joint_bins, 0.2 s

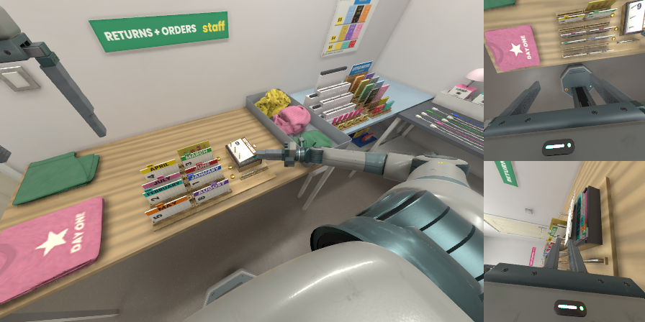R joints 5 71 -35 99 -4 32 -36, 560 -359 902, 61 77 -18, -3 -20 -98, 19. L joints 122 37 -85 112 -56 102 -100, 460 153 1280, 0 0 -100, 0 -100 0, 128. Torso joints 740. Base. Camera 123 -38 1463, 59 -31 -75, -46 -89 0

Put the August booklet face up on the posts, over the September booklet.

142 133 122 129 111 139 128 46 128 128 128 128 128 128 128 255 128 128 128 128
